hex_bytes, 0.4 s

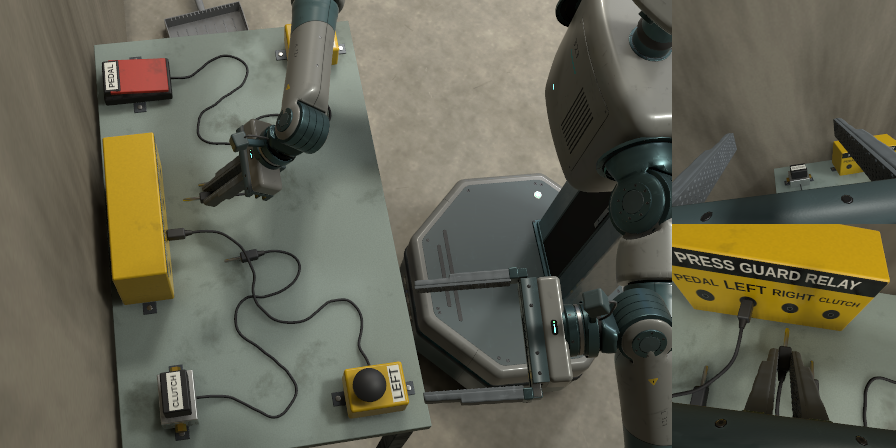R -126 1476 712, -60 79 -10, -17 0 99, 16. L 187 1074 324, -98 19 -4, -6 -8 100, 128. Base. Camera 1539, 6 91 41, 100 -7 0

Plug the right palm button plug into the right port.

83B806839800800800FFF800800800800800800000800800800
